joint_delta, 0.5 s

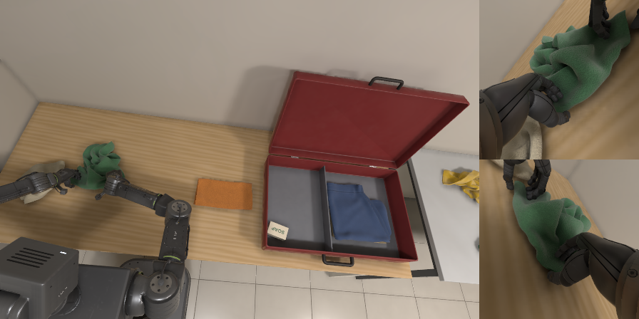R joints 57 2 -83 78 30 -60 46, 503 151 794, 1 0 -100, 81 59 1, 31, tips 13 19 104, 18 63 105, 3 64 105, -11 60 103, -23 63 92. L joints 84 70 -118 106 49 -34 50, 485 329 797, -8 2 -100, -98 17 8, 28, tips 13 -21 103, 17 -61 105, 4 -62 104, -10 -60 102, -23 -62 92. Torso joints 703. Base. Camera 105 -328 1965, 45 -7 -89, 7 -99 12

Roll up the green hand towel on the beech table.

R498505499509499495503488t500505500i500493500m500492500r500492500l500492500 L497504498503499500499491t500495501i500505500m500506501r500507500l500508500 B500500500
